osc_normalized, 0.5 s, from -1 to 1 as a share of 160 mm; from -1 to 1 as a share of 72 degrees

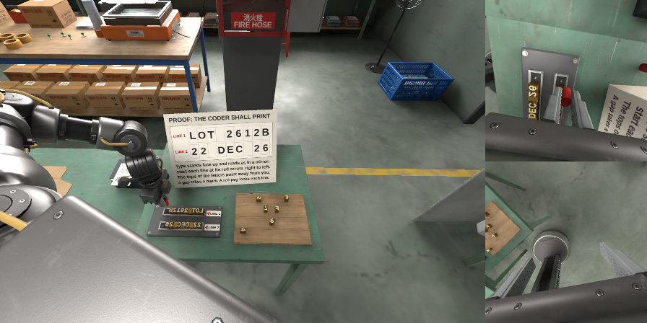R 440 -317 396, 0 0 -100, 0 -100 0, 110. L 325 461 74, 0 0 -100, 93 38 0, 17. Base. Head 28 50. Camera 117 36 743, 57 30 -76, 47 -88 0

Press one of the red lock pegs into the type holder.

[0.000, 0.000, 0.000, 0.000, 0.000, 0.000, -1.00, -0.045, -0.005, -0.010, 0.002, 0.000, 0.031, 0.84, 0.000, 0.000, 0.000, 0.000, 0.000]
